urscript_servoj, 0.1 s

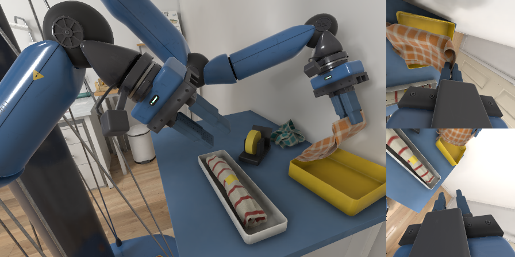R joints -33 -10 141 -7 -85 -68, 426 -19 257, 66 29 -70, 72 4 69, 29. L joints 10 33 77 26 -91 38, 690 219 190, 35 -38 -85, 58 -63 52, 8. Torso joints 712. Base. Camera 500 -292 397, -34 84 -42, 94 33 -10
servoj([-0.5833, -0.1717, 2.4567, -0.1209, -1.4912, -1.1833]) # right
rq_move(177) # right
servoj([0.1660, 0.5682, 1.3417, 0.4528, -1.5861, 0.6624]) # left
rq_move(233) # left
set_torso([0.712])
set_base([0.000, 0.000, 0.0000])

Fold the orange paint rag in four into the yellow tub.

servoj([0.1583, 0.5705, 1.3211, 0.4496, -1.5661, 0.6593]) # left
rq_move(241) # left
set_base([0.000, 0.000, -0.0002])
